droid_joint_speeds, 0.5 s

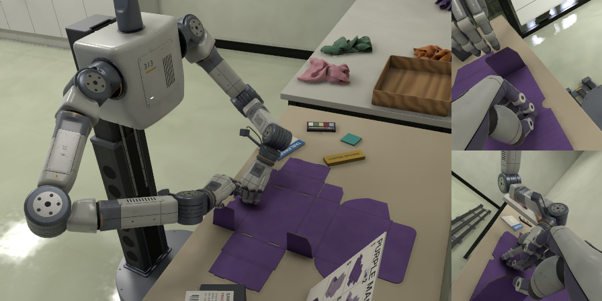R joints 40 61 -69 111 129 -41 -83, 385 -104 104, -1 49 -87, -3 87 49, 28, tips 15 24 125, 21 67 125, 4 67 125, -12 68 122, -28 69 109. L joints 26 23 -46 98 70 -80 -39, 384 11 15, -25 -2 -97, 0 100 -2, 0, tips 15 -42 120, 24 -49 125, 3 -44 120, -11 -43 116, -28 -53 109. Torso joints 720. Base. Camera 946 -924 964, -45 68 -57, 86 51 -7

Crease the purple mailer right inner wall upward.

[0.01, 0.02, 0.00, 0.03, -0.03, 0.00, 0.04, 0.74, 0.000, 0.002, -0.001, 0.000, 0.000, 0.000, 0.000, 0.000, 0.000, 0.000, 0.000, 0.000, 0.000, 0.000, 0.000, 0.00, 0.00, 0.00, 0.00, 0.00, 0.00, 0.00, 1.00, 0.000, 0.000, 0.000, 0.000, 0.000, 0.000, 0.000, 0.000, 0.000, 0.000, 0.000, 0.000, 0.000, 0.000, 0.000, 0.001, 0.000, 0.000, 0.000]
